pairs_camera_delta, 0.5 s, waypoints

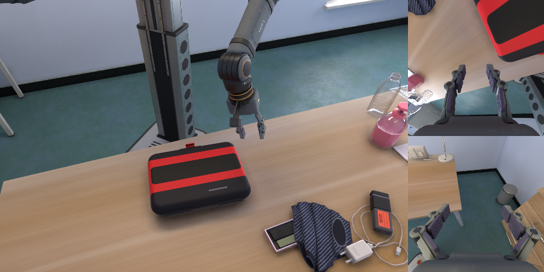R -730 -189 735, 4 97 -25, -100 3 -5, 106. L 141 -11 806, 30 67 68, -91 -1 41, 46. Camera 692, -2 -70 -71

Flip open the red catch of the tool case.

R: position x=+0 y=+0 z=+0 rotation rx=-0.1 ry=+0.0 rz=+0.0 | L: position x=-132 y=-10 z=+44 rotation rx=-21.0 ry=-14.7 rz=-3.6
